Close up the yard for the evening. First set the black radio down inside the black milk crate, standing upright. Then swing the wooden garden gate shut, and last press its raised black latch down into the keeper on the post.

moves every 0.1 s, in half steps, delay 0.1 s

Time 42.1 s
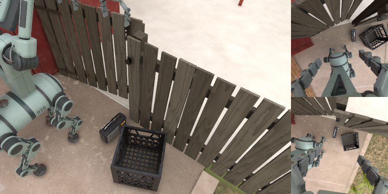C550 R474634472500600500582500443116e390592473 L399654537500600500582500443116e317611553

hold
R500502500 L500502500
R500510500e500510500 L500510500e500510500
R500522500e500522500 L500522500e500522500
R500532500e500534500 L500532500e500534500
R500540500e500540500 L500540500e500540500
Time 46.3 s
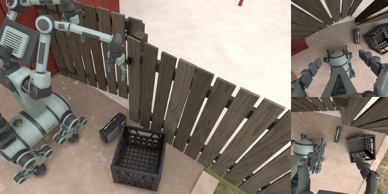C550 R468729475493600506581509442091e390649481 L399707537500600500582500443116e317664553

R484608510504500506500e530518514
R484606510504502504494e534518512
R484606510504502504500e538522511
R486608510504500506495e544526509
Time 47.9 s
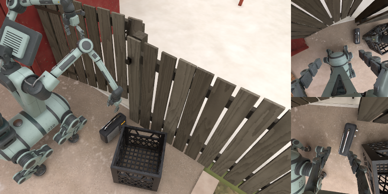C550 R454825483476596517576529442059e422706505 L399707537500600500582500443116e317664553

R486598508504502504500e482624530
R488584506504502502500e474614522
R490564506504500502500e474590514
R494542506e482562506
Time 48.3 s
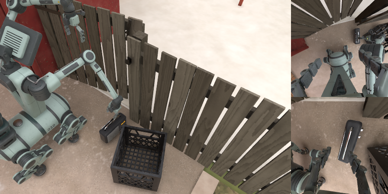C550 R451844485474594520574533442059e419726510 L399707537500600500582500443116e317664553

R498520502e490532502
hold
R500500500
hold
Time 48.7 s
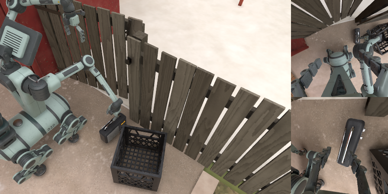C550 R450849485473594521574534443059e416735510 L399707537500600500582500443116e317664553

L498500502
R500506500496502494500 L488500508
R500516500492502488500 L474500516
R502526498486500482500 L462500527
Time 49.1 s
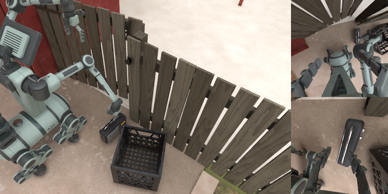C550 R450851485476595519575530441059e413735512 L397707538500600500582500443116e315664555

R502532498482500478500 L451500535
R502536498478502474500 L441500541e440502527
R502538498478502474486 L433498543e434502527
R500548498486500482500 L431498545e434506527
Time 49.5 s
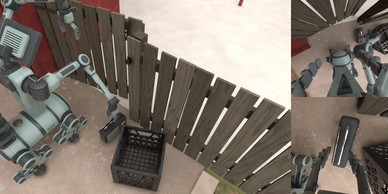C550 R451858485493600505578509438059e401740517 L386707546500600500582500443116e302665562

R500558500494500490479 L435500545e438508523
R500552498 L445500539e446508519
R500536500500500498460 L454500531e458508513
R502518500500500498460 L466500524
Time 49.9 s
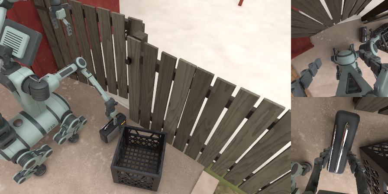C550 R451869485500600500578501438042e400747516 L373707556501600500582499443116e289667566

R500508500500500500465 L478500518
R500502502500500500500 L490498508
hold
L500502500
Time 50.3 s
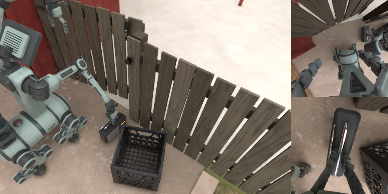C550 R451871485500600500578500437010e400748515 L368707559500600500582500443116e286668567

hold
L500500500
hold
R498498502
R498480502
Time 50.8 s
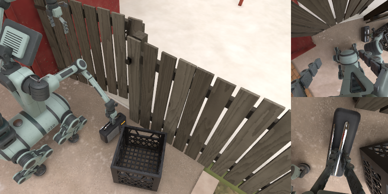C550 R451871485500600500578500438010e400748515 L368707559500600500582500443116e286668567

R500456502
R506422500
R506396498
R502386500500502500500
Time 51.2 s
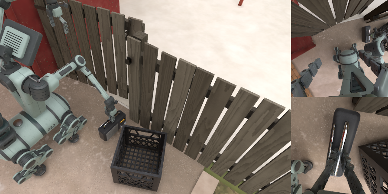C550 R450857485500600500578500438010e397739519 L368707559500600500582500443116e286668567

R502384500500504500500
R504386498500506498500
R504386498500506498500e486420508 Le500498500
R504386496502506500500e498394498
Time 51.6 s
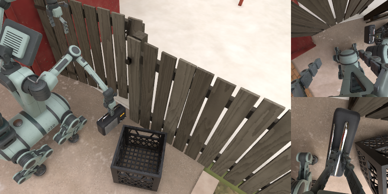C550 R451833484500600500576500434010e393722522 L368707559500600500582500443116e286668567

R504386496502506500500e500396490
R506386494500506500500e496398484
R506386492500506500500e490398480
R510386488502506498500e498396468
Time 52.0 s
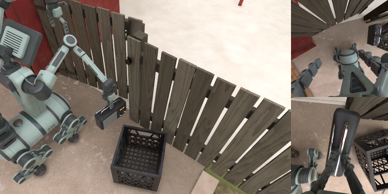C550 R451810483499600500573500431010e392700519 L368707559500600500582500443116e286667567

R516390480500506498500e496412468
R526394470500508498500e498434472
R533402458500508498500e510452472
R545422445500506498500e534464468
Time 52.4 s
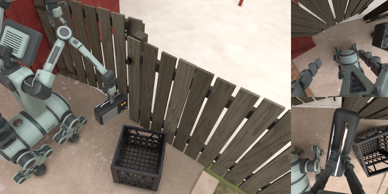C550 R456788477500600500569500427010e392684513 L368707559500600500582500443116e286667567

R557442431500506498500e561476463
R563464421500508498500e577488459
R565480419500508498500
R567492417500508498500e583518461
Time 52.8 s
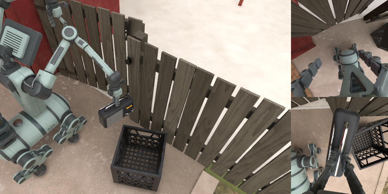C550 R469780460499600500565501424010e408681504 L368707559500600500582500443116e286667567

R567498417500506498500e583522457
R567502417498506498500e581518447
R567504419498506498500e575518443
R567506419500506496500e571520437
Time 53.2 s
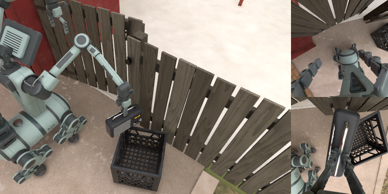C550 R484782441498600500561501421010e426686493 L368707559500600500582500443116e286667567

R567506419500506496500e569522433
R567506419500506498500e565526429
R565506419498506498500e559530429
R559504427e549528433
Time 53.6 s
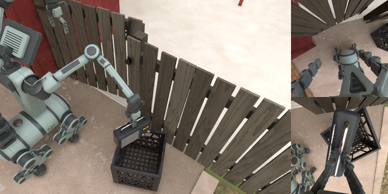C550 R499785423499600500557501418010e441693477 L368707558500600500582500443116e286668567

R553502439500502496500e539524439
R541500455e527516450
R528498468
R514492488
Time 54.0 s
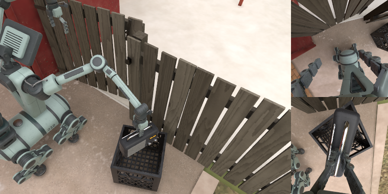C550 R507787412500600500557501418010e448698465 L368707558500600500582500443116e286668567

hold
hold
R500492502500502500500
hold
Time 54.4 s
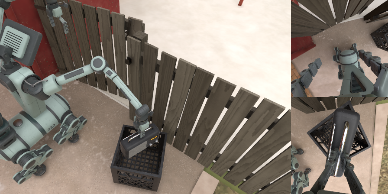C550 R508787411500600500556500417010e448698465 L368707558500600500582500443116e286668567

R500492500
hold
hold
R500490500
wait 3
R500512500
R502538498500498498500
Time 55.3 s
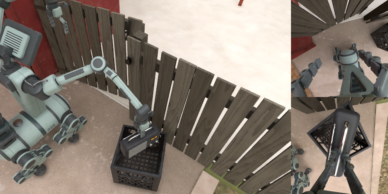C550 R508787411500600500556500417010e449699465 L368707558500600500582500443116e286667567

R502566496
R502582498
R500594500
R500598500
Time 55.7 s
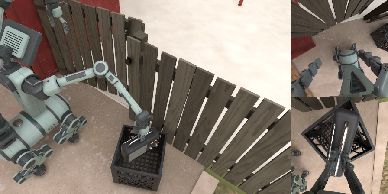C550 R509802411500600500557500418010e451706463 L368707559500600500582500443116e286668567

R500598500
R500598500
R498598500e508568472 Le502500500
R498600500e506566470
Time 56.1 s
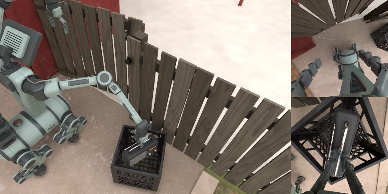C550 R509829411500600500557500418010e454725458 L368707558500600500582500443116e286668567

R500598500e498582478
R502596498e488606486
R500588498e480610488
R498576500e476598484
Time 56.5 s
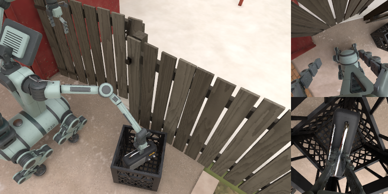C550 R509853411500600501557500418010e451747453 L368707558500600500582500443116e286667567

R500556500e480574482
R500538500e484554484
R500526500e486542486
R502520500e488532486
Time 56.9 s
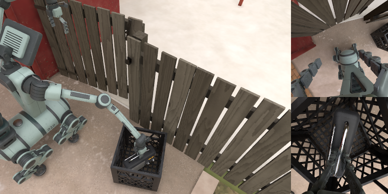C550 R509865411500600501557500418010e447759450 L368708559500600500582500443116e286668567

R500510498e496518492
Re500504498
R502496504
hold
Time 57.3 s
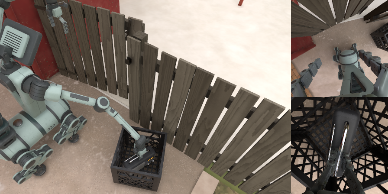C550 R508869411500600500557500418009e445763448 L368707559500600500582500443116e286667567

R502502502500500500528
R500500502
R500496502
R500494502e498504510
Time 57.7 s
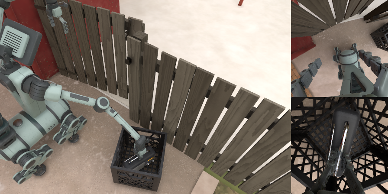C550 R508869411500600500557500418014e445763448 L368707559500600500582500443116e286667567

R498492498e496508510
R498492502
R500484500
R500466500
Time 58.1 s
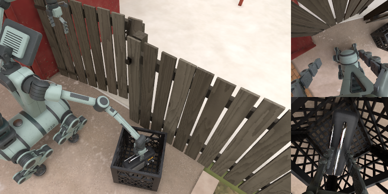C550 R508867411500600500557500418037e445763450 L368707559500600500582500443116e286668567

R500446502
R500422502
R498406504
R496396506504498498500
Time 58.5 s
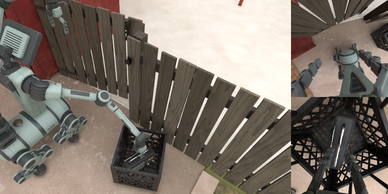C550 R508853411501600500557500418037e448753460 L368707559500600500582500443116e286668567

R494394510508496498500
R492392516510496496500
R488394524512496494500
R484396530516494494500
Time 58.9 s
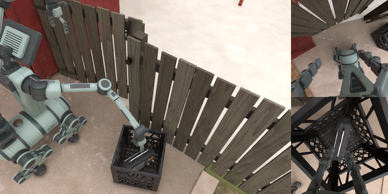C550 R507829414504600506559503419037e449736469 L368707559500600500582500443116e286668567

R482398534516492494503
R479400540516492492500
R477402546518492490500
R475406550520492490500
